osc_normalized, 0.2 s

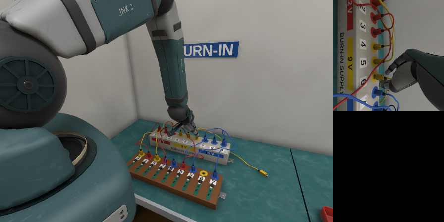R 628 155 100, 47 -32 -82, 61 79 4, 9, tips 15 30 125, 15 65 125, 6 44 74. Base. Camera 62 -236 508, 64 66 -39, 70 -71 -6

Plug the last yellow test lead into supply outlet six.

[0.002, 0.001, 0.018, -0.027, 0.030, 0.015, 0.83, 0.000, 0.000, 0.000, 0.000, 0.000, 0.000, 0.000, 0.000, 0.000, 0.000, 0.000, 0.000]
